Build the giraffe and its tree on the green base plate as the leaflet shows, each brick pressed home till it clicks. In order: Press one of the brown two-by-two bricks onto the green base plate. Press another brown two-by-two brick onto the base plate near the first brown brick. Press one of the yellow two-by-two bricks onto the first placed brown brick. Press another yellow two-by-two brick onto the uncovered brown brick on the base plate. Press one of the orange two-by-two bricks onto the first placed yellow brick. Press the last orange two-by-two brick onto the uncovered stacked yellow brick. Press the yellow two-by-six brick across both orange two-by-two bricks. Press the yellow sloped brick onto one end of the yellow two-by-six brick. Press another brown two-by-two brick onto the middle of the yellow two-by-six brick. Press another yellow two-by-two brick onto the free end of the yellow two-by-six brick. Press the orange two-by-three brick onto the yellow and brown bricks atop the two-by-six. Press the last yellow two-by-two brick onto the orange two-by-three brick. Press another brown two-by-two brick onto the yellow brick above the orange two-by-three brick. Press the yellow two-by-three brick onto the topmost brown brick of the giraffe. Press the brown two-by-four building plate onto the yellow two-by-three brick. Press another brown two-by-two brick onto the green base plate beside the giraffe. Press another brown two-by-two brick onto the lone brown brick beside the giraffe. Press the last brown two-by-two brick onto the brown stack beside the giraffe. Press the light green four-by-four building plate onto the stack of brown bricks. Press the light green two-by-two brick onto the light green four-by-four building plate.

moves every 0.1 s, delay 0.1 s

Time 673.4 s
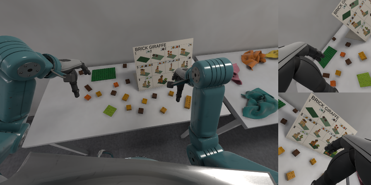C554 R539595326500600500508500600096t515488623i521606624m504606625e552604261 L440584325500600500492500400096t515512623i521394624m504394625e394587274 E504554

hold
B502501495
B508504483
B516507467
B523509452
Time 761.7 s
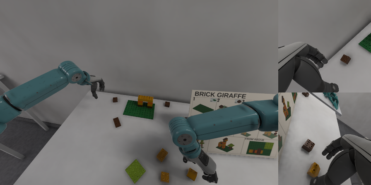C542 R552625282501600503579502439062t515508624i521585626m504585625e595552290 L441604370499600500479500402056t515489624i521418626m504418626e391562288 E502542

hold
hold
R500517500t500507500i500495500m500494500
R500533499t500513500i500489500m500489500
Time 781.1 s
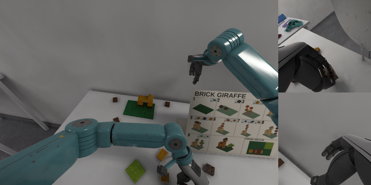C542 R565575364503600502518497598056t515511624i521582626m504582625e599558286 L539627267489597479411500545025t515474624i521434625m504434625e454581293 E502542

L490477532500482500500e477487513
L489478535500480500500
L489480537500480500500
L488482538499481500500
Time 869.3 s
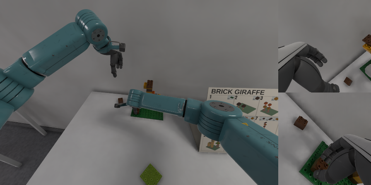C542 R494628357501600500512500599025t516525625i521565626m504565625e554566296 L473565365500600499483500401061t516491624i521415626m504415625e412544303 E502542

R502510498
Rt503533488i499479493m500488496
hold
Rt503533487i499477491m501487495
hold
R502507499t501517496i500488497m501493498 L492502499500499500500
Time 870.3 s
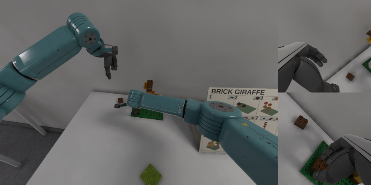C542 R494628357501600499512500599029t516523625i521567626m503566626e553566296 L464568363500600500487500401061t516491624i521415626m504415625e405546300 E502542

R500497500t500498500i500503500m500503500 L449524492499494500500e463509474
R500491500t500494500i500508500m500508500 L453529495499494500500e469511475
R500483500t500490500i500512500m501513500 L459536499500495500500e475514477
R500474498t500487500i500514500m501515500e505485505 L471543505500495500500e486516484
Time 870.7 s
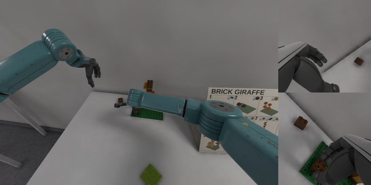C542 R494626357501600499512500599036t516520625i521571626m503570626e554566296 L443577361501600499495499400061t516491624i521415626m504415625e389551290 E502542

R499467494t500491500e507482506 L487548511500494501500e500518495
R499460489e509480506 L505548517500494501500
R502454486 L522545521500494500500
R506449484 L533539523500494500500
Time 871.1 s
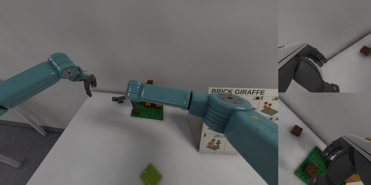C542 R494613354501600500512500599061t515509625i521585626m504585626e557559299 L436596365500600499503499400061t516491624i521415626m504415625e388558287 E502542

R510448482 L541532523501494500500
R514449481e518475503 L545527522501494500500
R518451479e521475501 L548524522501494501500
R522454478e523477499 L544519519501495501500
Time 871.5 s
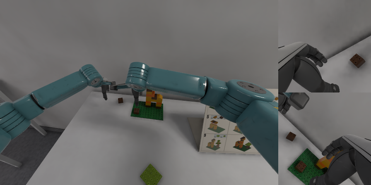C542 R497591347501600500512500599062t516508625i521585626m504585626e564549300 L452611374500600499512499401061t516491624i521415626m504415625e405565295 E502542

R527456478e525479497 L537513515501496500500
R530459477e529474495 L525508510
R533462477e533464491 L512503505501499500500
R536465477e536460486
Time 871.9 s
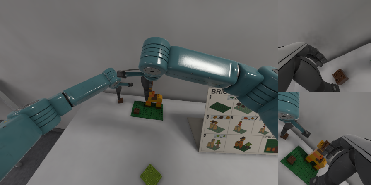C542 R508573337501600500512500599062t516508625i521585626m504585626e575540299 L467617380500600499518499402061t516491624i521415626m504415625e423567301 E502542

R539467476e539460480
R541470475e540471477
R543473476e541474472
R545476477e540480468
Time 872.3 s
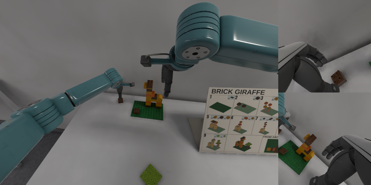C542 R521560328501600500512500599062t516508625i521585626m504585626e592525291 L468617380500600500518500402061t516491624i521415626m504415625e424567301 E502542

R546478477e541489466
R547481477499501500500
R549484477499503499500
R549487478499504499500
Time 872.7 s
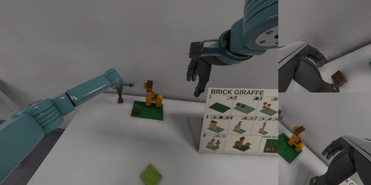C542 R543550317501600500512500599062t516508625i521585626m504585626e609520277 L468618381500600500518500402061t516491624i521415626m504415625e424567301 E502542

R550489478500504500500
R539492483500503500500
R520496491
hold
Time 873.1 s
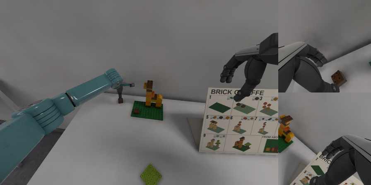C542 R561546309501600500517500599062t516508625i521585626m504585626e622524260 L468618381500600500518500402061t516491624i521415626m504415625e424567301 E502542

hold
hold
hold
hold
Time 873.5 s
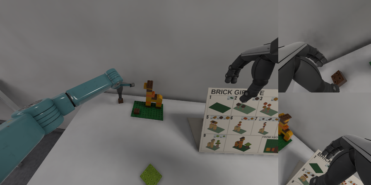C542 R563545308501600500518500598062t516508625i521585626m504585626e623524259 L468618381500600500518500402061t516491624i521415626m504415625e424567301 E502542

R521498492500502500500
R542496484500504500500
R553497479500504500500
R553499479500504500500
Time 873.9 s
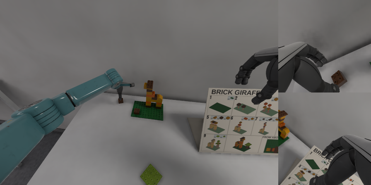C542 R572544304501600500520500598062t516508625i521585626m504585626e627526251 L468618381500600500518500402061t516491624i521415626m504415625e424567301 E502542

R552501481500504500500
R552503481500504500500
R553505481500504500500e503519451
R552508482500504500500e500521456
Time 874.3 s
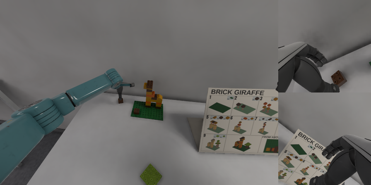C542 R594545296501600500526500597062t516508625i521585626m504585626e632534228 L468618381500600500518500402061t516491624i521415626m504415625e424567301 E502542

R552510484500504500500
R552512485500504500500
R551515485500504499500
R550518485500504499500
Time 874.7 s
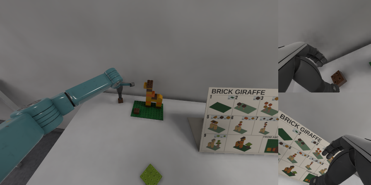C542 R613547289500600500530500595062t516508625i521585626m504585626e630541209 L468617380500600500518500402061t516491624i521415626m504415625e424567301 E502542

R550520487500504499500e492511474
R550523488500504500500e492510479
R548525490500504500500e494509484 L500500500
R547528491500504500500e495507487
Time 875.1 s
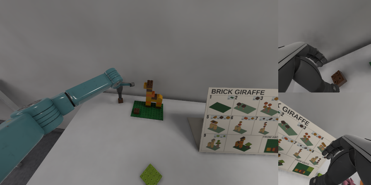C542 R634555283500600500536500593062t516508625i521585626m504585626e627546198 L468617381500600500518500402061t516491624i521415626m504415625e424567301 E502542

R545531492500504499500e496505490
R543534493500504499500e497504493
R540538495500504500500e498505497 Le499501500
R538540498501504500500e499505501
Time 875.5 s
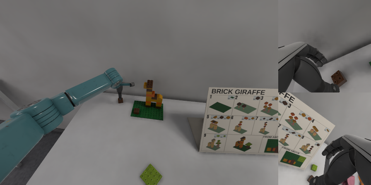C542 R656569278500600499542501591062t516508625i521585626m504585626e624548194 L468617380500600500518500402061t516491624i521415626m504415625e424567301 E502542

R535543500501504499500e500504503
R531545502500504499500e502505507
R526547505500504499500
R523550507500504500500
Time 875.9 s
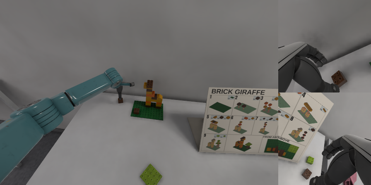C542 R671588278500600500547500588062t516508625i521585626m504585626e625550195 L468617381500600500518500402061t516491624i521415626m504415625e424567301 E502542

R519551509500504500500
R514550510501504500500
R509543510501503500500
R505532509e503503514
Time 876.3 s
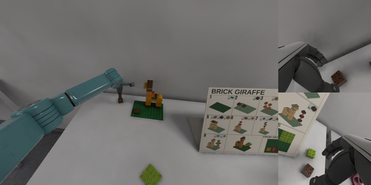C542 R680609280500600499552501586062t516508625i521585626m504585626e627550201 L468617380500600500518500402061t516491624i521415626m504415625e424567301 E502542

R502517506500501499500
R500506502
hold
hold
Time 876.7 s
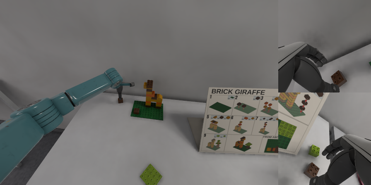C542 R681618283500600500553500585062t516508625i521585626m504585626e628551206 L468617380500600500518500402061t516491624i521415626m504415625e424567301 E502542

hold
hold
L500518500t500498500i500502500m500503500
L500534501t500492500i500507500m500508500
L500534500t500488500i500511500m500512500
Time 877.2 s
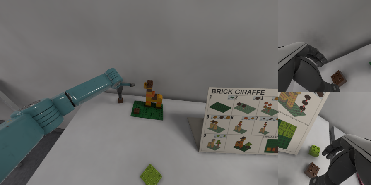C542 R681618283500600500553500585062t516508625i521585626m504585626e628551206 L468620381500600500518500402060t516491624i521415626m504415625e424568300 E502542

L501521500t500489500i500511500m500512500
L500510500t500490500i500512500m500512500
Lt499490500i500513500m500512500
Lt499490500i500509500m500505500
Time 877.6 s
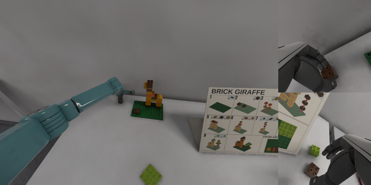C542 R681618283500600500553500585062t516508625i521585626m504585626e628551206 L468630381500600500518500402034t516478625i521428626m504430625e427572299 E502542

Lt500500499i500502499m500501499
Lt501488496i500508497m500504497
Lt502475491i500516494m500509496
Lt504466487i499522492m500512496
